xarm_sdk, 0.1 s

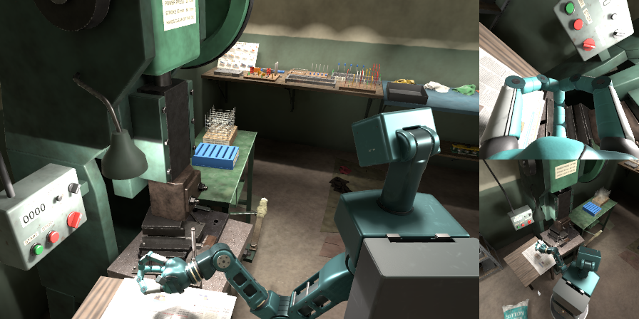R 200 587 1003, 31 94 -12, 89 -24 39, 0, tips 0 -8 136, 7 4 137, -7 4 136. Base. Camera -526 341 1754, 88 -4 -47, -3 -100 3
arm.set_servo_cartesian([200.0, 586.7, 1003.1, 107.5, -66.1, 145.6])
arm.set_gripper_position(0)
arm.move_thumb(0.0, -8.1, 135.8)
arm.move_index(7.1, 4.1, 136.8)
arm.move_middle(-6.6, 3.8, 136.5)
base.move(0.0, 0.0, 0.0)

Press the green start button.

arm.set_servo_cartesian([192.2, 647.2, 1025.2, 103.6, -64.8, 149.2])
arm.move_thumb(0.0, -6.5, 135.3)
arm.move_index(4.1, 2.1, 134.8)
arm.move_middle(-3.4, 2.7, 133.8)
